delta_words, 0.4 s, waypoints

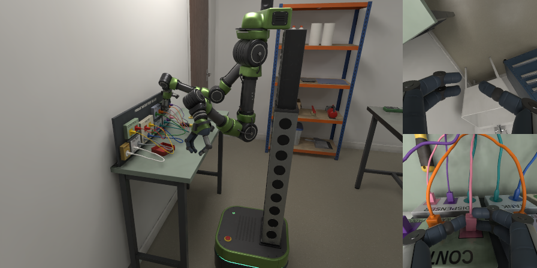R -249 528 1764, -13 99 3, -20 0 -98, 7, tips 0 -12 127, 12 11 129, -12 14 130. L -22 492 991, -17 95 -25, 69 -6 -72, 26, tips 0 22 129, 12 -21 131, -12 -21 130. Base. Camera 1544, 0 37 93, 100 0 0

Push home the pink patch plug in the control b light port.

R left 1 up 1 away 1 tipaway 0 close 7t500519485i500485491m500482490 L left 2 down 1 away 1 tipaway 0 close 1t500499500i500500500m500500500
